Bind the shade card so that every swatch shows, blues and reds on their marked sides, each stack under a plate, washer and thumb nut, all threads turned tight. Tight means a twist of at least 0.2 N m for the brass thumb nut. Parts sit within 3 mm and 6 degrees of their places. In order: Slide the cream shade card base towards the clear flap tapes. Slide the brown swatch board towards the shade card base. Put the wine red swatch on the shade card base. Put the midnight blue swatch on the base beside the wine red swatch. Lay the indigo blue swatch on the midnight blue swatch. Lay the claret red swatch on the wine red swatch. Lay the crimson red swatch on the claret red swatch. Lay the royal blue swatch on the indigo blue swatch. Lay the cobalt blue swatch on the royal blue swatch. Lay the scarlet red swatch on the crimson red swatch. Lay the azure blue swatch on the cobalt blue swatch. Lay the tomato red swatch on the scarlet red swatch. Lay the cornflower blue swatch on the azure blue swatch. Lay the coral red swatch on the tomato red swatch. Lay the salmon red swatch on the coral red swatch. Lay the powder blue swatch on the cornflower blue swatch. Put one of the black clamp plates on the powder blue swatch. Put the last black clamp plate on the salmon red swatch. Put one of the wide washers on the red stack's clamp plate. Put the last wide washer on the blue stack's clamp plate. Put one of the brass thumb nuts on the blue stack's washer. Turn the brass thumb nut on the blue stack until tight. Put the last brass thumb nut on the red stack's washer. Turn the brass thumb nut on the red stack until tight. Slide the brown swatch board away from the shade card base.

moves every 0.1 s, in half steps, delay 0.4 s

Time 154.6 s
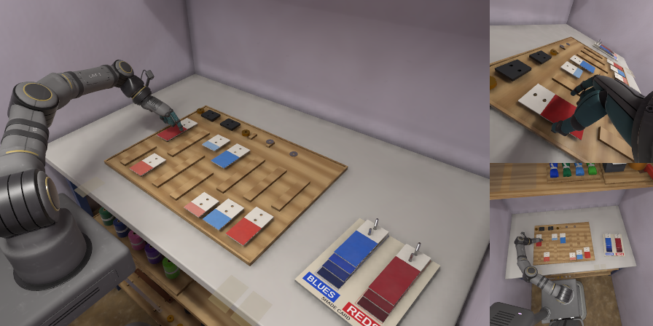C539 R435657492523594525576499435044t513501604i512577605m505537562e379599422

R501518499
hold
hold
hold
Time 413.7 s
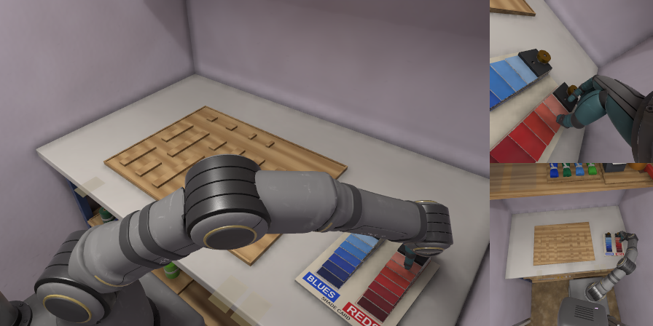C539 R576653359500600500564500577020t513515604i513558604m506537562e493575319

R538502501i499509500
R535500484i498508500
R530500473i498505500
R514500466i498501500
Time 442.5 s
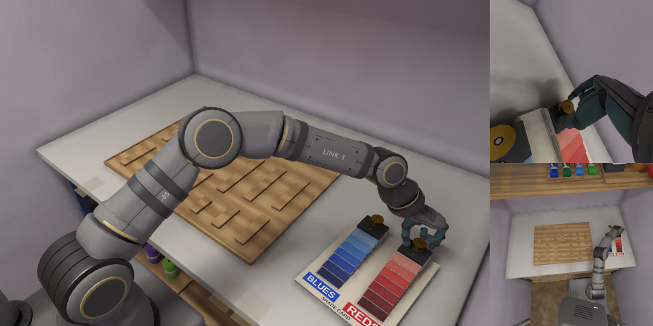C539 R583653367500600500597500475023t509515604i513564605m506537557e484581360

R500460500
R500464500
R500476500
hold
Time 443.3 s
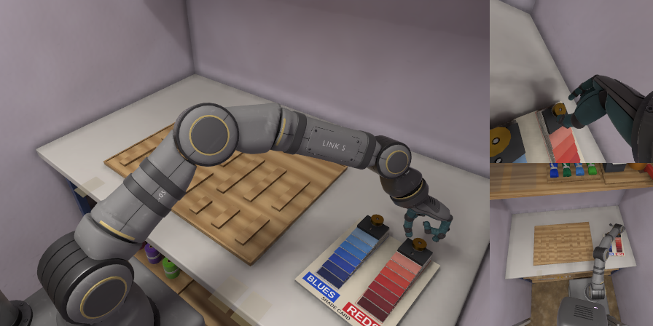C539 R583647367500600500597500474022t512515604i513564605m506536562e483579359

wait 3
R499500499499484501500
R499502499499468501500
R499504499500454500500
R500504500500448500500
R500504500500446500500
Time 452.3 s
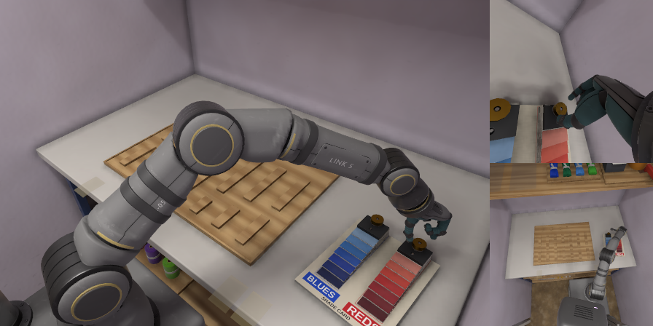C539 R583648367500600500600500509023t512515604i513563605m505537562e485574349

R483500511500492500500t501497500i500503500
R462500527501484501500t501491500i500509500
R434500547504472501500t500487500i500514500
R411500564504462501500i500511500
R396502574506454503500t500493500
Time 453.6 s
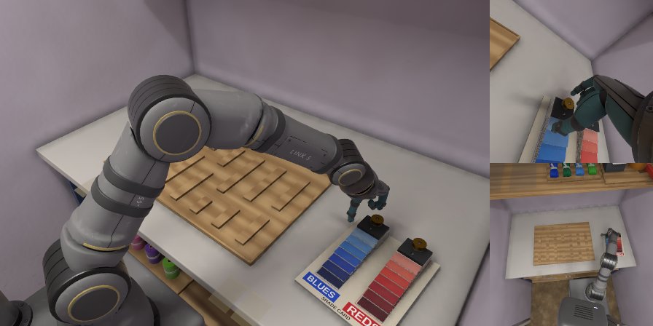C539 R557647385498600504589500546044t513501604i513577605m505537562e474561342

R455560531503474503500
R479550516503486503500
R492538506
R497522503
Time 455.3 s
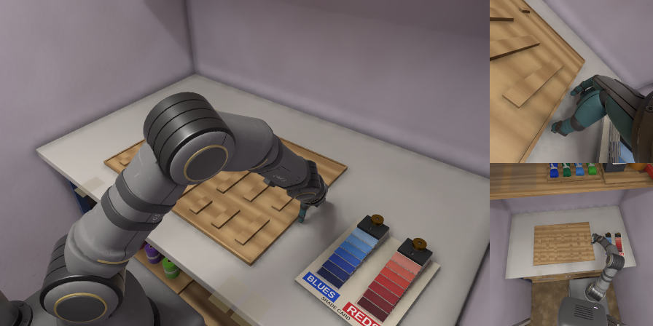C539 R533664402492599507565500576044t513501604i513577605m505537562e482565335

R458500537
R444500548
R432500557t507500501i504500500
R427500560
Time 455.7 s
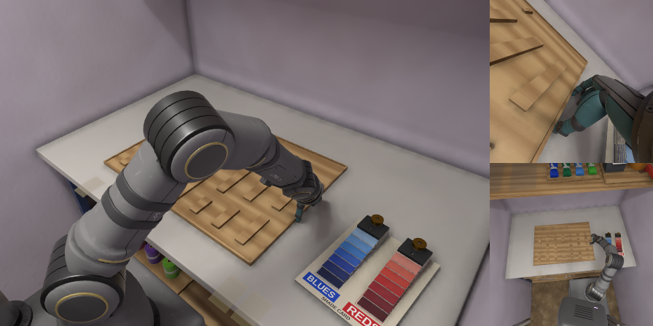C539 R531665404492599507565500576044t510501604i511578605m505537562e482565336

R424500563t509500501i505499501
R424500565t509500501i505499501
R424500565t510500501i505499501
R424500563t510500500
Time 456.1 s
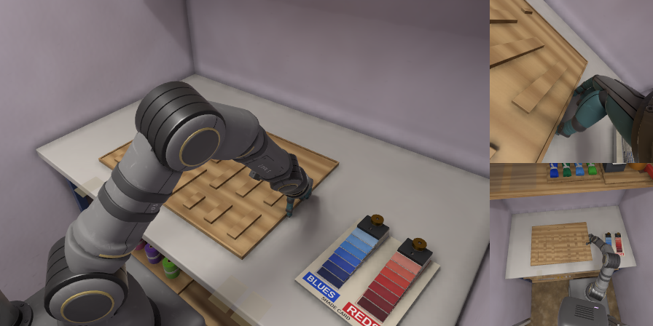C539 R525665409492599507566500576044t508501604i510578605m505537562e478563341

R424500563t505503501i502495501
R424500563t504510501i502488501m500500498
R428498561t504517500i502482500m500500497
R431500558t505517500i503482500
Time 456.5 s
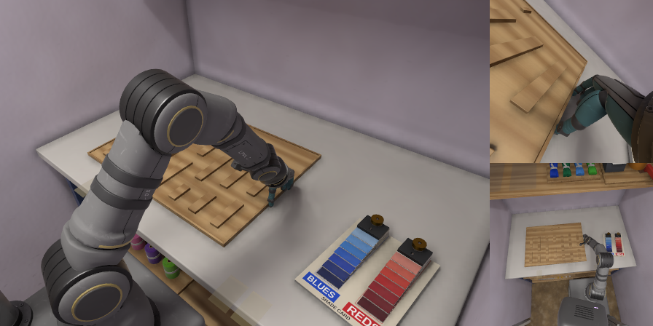C539 R515665418492599507565500576044t510501605i512578605m505537562e472562348

R437500553i503487500m500500497
R445500544t504503500i502496500
R451500538t504496500i502502500m500500497
R461500531t504493500i501504500
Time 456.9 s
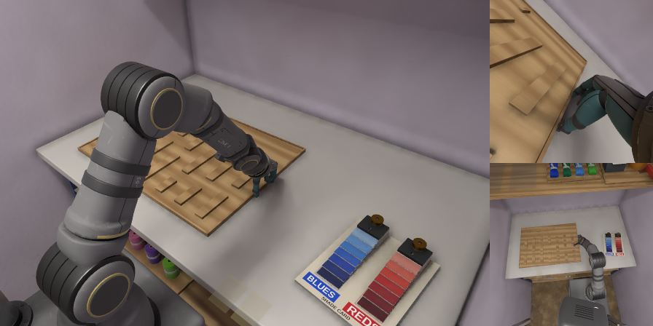C539 R505664427492599507565500576032t508509605i511570606m505537560e464562355

R469498523t505492500i502505500m500500497
R487490510t505492500i502506500m500500499
R503478497t505492500i502506500m500500501
R515452487i502506500m500500502
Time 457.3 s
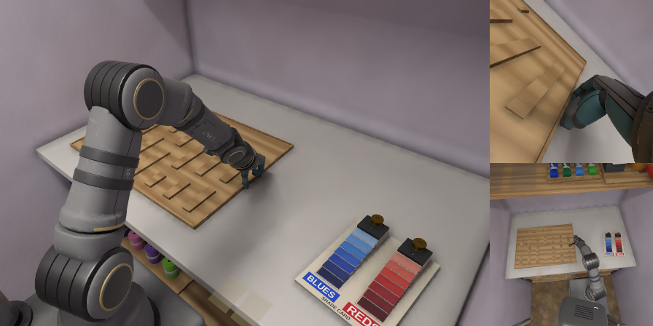C539 R498664432492599507566500576026t508514604i511568606m505537557e456563361

R523426480t504495500m500500503
R524400479m500500503
R523386480t500497500i500503500m500500505
R520382483
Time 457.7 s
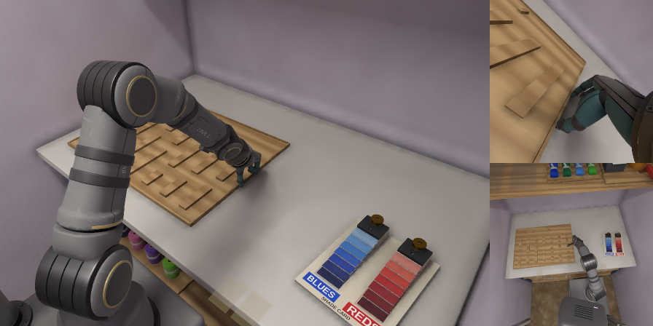C539 R496663434492599507565500576036t510507604i512573606m505537556e454563362

R517388486t500498500
R514408489
R511428491
R508456494
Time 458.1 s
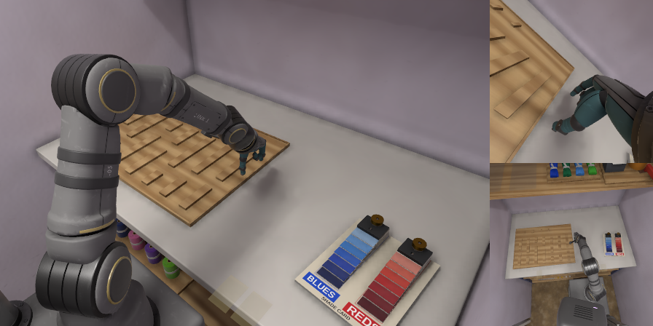C539 R499648431492599507565500576042t513502604i513576606m505537561e449558356

R506476497
hold
hold
hold
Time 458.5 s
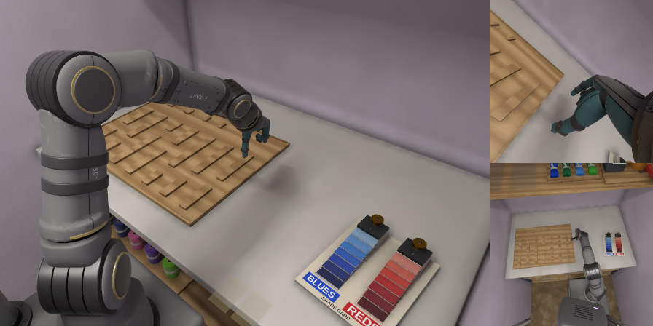C539 R501634429492599507565500576044t513501604i513578606m505537562e445554350

hold
hold
hold
hold
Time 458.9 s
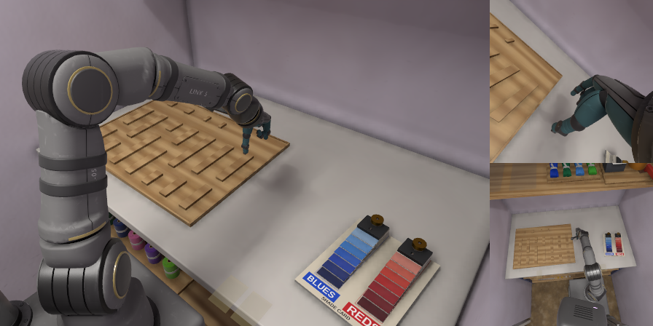C539 R502632429492599507565500576044t513501604i513578606m505537562e445554349

hold
hold
hold
hold
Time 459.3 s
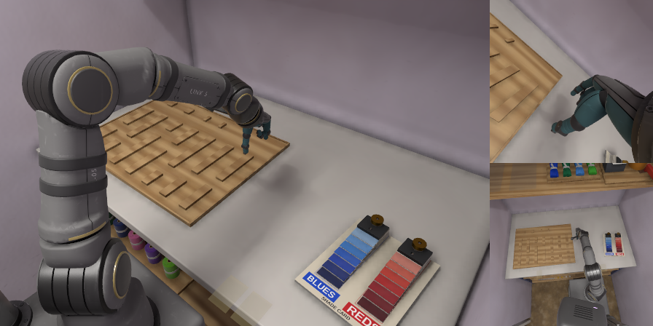C539 R502632429492599507565500576044t513501604i513578606m505537562e445554349

hold
hold
hold
hold
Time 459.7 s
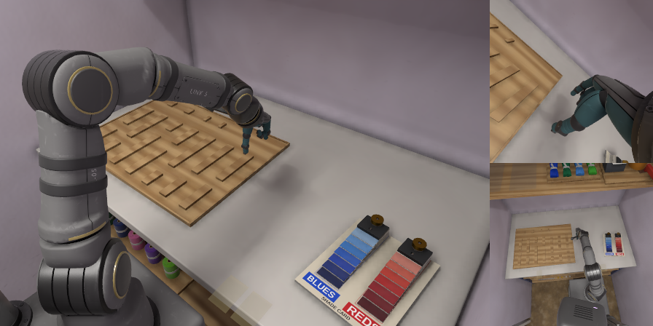C539 R502632429492599507565500576044t513501604i513578606m505537562e445554349

done
